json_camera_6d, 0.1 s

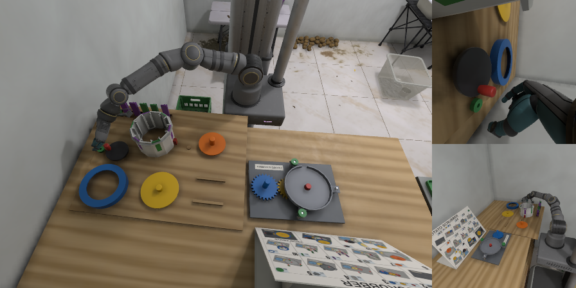R -467 -5 834, -69 42 59, 8 85 -52, 28, tips 12 11 104, 13 68 105, 5 36 62. Base. Camera 1621, 0 -53 -85
{"arm": {"position": [-0.467, -0.005, 0.834], "rotation": [0.720, 0.316, 0.618, 0.076, 0.849, -0.524], "gripper": 0.028, "thumb": [0.012, 0.011, 0.104], "index": [0.013, 0.068, 0.105], "middle": [0.005, 0.036, 0.062]}, "base": [0.000, 0.000, 0.000]}

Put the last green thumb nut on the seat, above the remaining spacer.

{"arm": {"position": [-0.471, 0.008, 0.854], "rotation": [0.716, 0.323, 0.619, 0.078, 0.844, -0.530], "gripper": 0.028, "thumb": [0.012, 0.011, 0.104], "index": [0.013, 0.068, 0.105], "middle": [0.005, 0.036, 0.063]}, "base": [0.000, 0.000, 0.000]}
